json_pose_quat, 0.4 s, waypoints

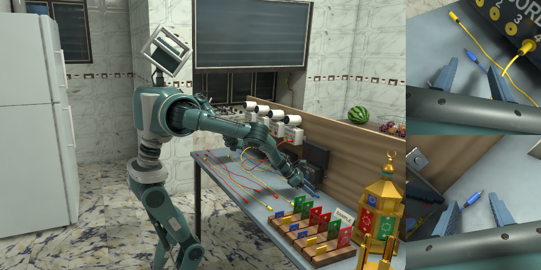R 622 -420 30, 61 -50 -61, -64 -76 -2, 51. L 576 169 56, 63 48 -61, 61 -79 0, 51. Base. Camera -339 -1305 663, 39 87 -29, 91 -41 0
{"right": {"position": [0.622, -0.420, 0.030], "rotation": [0.142, 0.841, -0.313, 0.417], "gripper": 0.051}, "left": {"position": [0.576, 0.169, 0.056], "rotation": [0.141, -0.850, -0.288, -0.418], "gripper": 0.051}, "base": [0.000, 0.000, 0.000]}

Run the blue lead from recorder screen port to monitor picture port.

{"right": {"position": [0.637, -0.431, 0.014], "rotation": [0.156, 0.836, -0.329, 0.411]}}
